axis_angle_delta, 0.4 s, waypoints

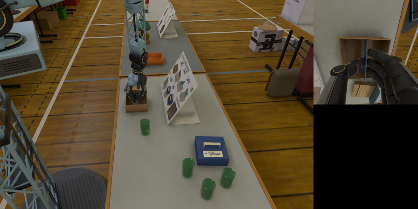R 599 144 72, -11 5 -99, -91 39 12, 0, tips 0 -12 176, 30 10 178, 0 10 178, -30 10 178. Base. Camera 208 -919 893, 35 70 -62, 89 -46 -1

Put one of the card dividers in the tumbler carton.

position: -0.1 0.0 -1.8; rotation: 0.05 -0.98 0.19 0.2; thumb: 0.0 0.6 -0.3; index: 0.0 -0.4 -0.1; middle: 0.0 -0.2 -0.1; ring: 0.0 -0.3 -0.1
base: 0.0 0.0 0.0
